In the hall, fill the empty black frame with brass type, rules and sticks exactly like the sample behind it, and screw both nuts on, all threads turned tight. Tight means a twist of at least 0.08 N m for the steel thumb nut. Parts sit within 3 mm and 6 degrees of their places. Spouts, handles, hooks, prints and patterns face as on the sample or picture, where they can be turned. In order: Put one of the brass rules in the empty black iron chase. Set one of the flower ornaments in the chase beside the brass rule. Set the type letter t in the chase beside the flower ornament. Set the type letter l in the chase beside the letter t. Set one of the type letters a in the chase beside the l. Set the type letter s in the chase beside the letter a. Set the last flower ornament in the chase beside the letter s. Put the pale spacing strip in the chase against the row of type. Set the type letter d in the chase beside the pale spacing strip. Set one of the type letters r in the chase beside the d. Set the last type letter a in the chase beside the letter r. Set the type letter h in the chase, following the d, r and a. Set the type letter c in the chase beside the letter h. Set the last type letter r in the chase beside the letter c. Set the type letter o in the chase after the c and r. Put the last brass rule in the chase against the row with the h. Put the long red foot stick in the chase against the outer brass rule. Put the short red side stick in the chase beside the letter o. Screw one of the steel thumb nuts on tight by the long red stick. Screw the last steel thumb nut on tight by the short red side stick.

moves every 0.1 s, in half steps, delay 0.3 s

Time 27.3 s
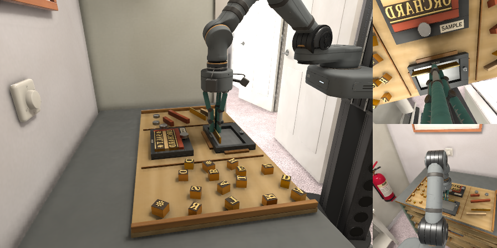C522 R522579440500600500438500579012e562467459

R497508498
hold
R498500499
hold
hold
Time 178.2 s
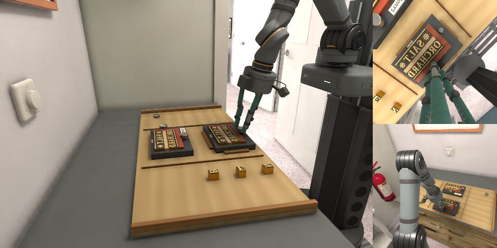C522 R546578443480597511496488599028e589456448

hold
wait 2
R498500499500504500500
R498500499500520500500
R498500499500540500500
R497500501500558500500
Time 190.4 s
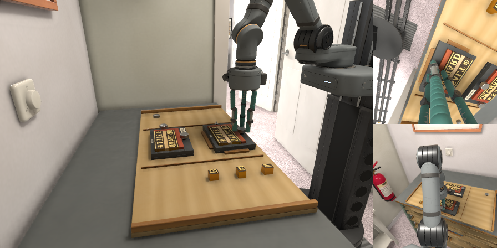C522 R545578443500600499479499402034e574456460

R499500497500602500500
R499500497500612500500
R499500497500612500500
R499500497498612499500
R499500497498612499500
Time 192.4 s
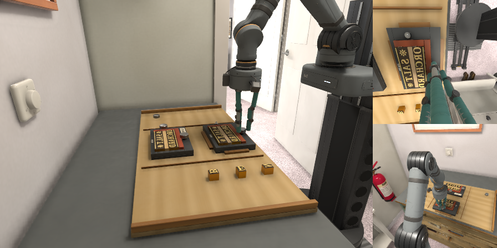C522 R545578443500600500579500561028e581460454

R500502500500612500500
R500502500500610500500
R500502500500610500500
R500502500500612500500
R500502500500608500500
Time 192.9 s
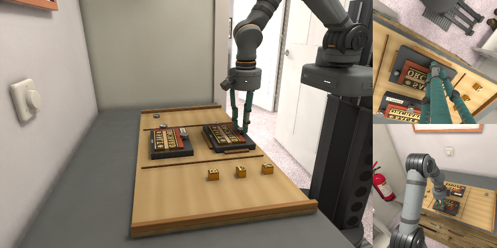C522 R545578443500600500593500462028e583461453

R500502500500594500500
R500502500500572500500
R500502500500540500500
hold
R500502500500502500500
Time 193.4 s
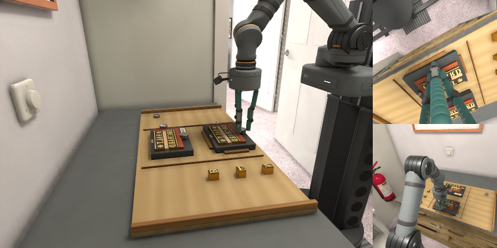C522 R545578443500600500528500404028e585463453

hold
R500502500500496500510
R500502500500476500507
R500500500500450500500
R500498500500422500500
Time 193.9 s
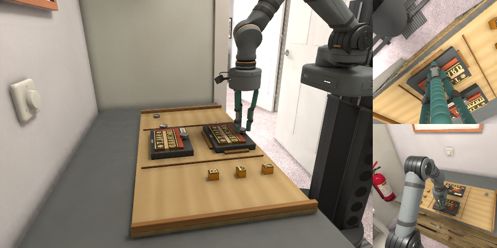C522 R545579443500600500522500402030e585463453

R500500500500400500500
R500500500500392500500e497498501
R498500499499390502500
R501500498500390500500
R500500500500388500500
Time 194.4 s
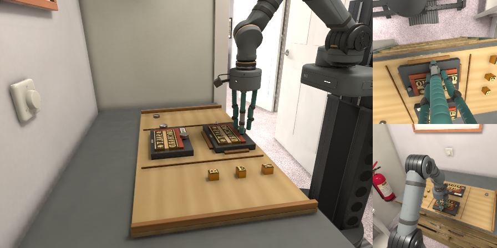C522 R545579443500600500583500444035e584462453

R497500501500388500500
R500500500500388500500
R500500500500390500500
R500500500500390500500
R500500500500390500500
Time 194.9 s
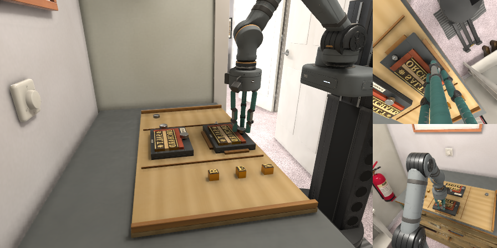C522 R545579443499600500590501543035e582460453

R500500500500390500500
R500500500500390500500
R500500500500388500500
R500500500500388500500
R500500500501390498500
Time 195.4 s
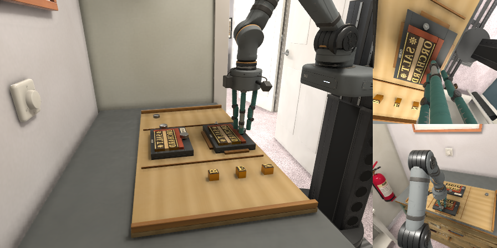C522 R545579443499600500509501600035e580458455

R500500500501390498500
R500500500500390500500e496498502
R500500500500390500500
R501500498500388500500
R500500500500388500500
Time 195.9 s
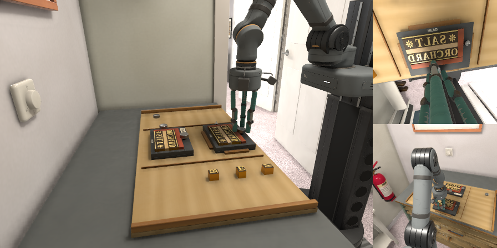C522 R545579443500600499418500558035e578457456

R499500502500390500500
R500500500500390500500
R500500500500390500500
R500500500500390500500
R500500500500394500500
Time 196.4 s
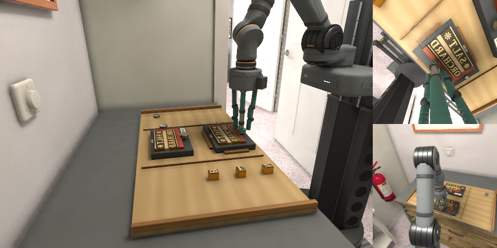C522 R545579443500600499409499459035e576457458

R500500500500416500500
R500500500500448500487
R500500500500496500500
R500500500500540500500
R500500500500576500500
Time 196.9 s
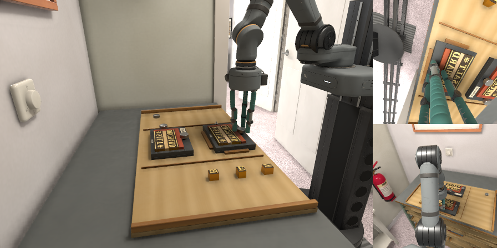C522 R545579443500600499469499405035e574456460

R499500497500600500500
R499500497500610500500
R499500497500612500500e512504488
R499500497498612499500
R499500497499612502500
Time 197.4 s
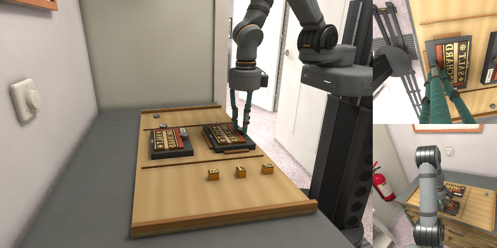C522 R545579443500600500415500448028e575456458

R498500499499612502500
R498500499498612499500
R499500497498610499500
R499500497499610502500
R499500497499610502500
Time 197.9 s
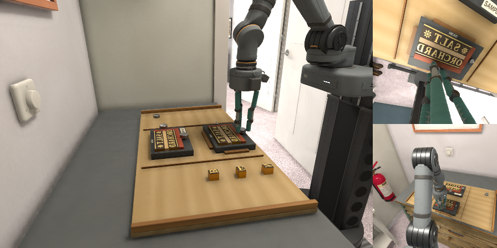C522 R545579443500600500412500548028e577457456

R498500499497612501500
R498500499499612502500
R498500499500610500500
R498500499499610502500
R498500499499612502500
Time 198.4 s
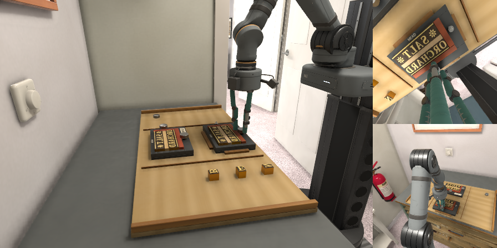C522 R545579443500600500497500600028e579459455

R500500500500612500500
R500500500500610500500
R500500500499610502500
R500500500500612500500
R500500500500612500500
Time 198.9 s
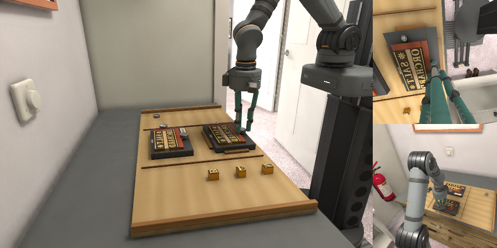C522 R545579443500600500585500553028e581460454

R500502500500608500500e512510495
R500500500500596500500
R500500500500584500500
R500500500500572500500
R500500500500564500500
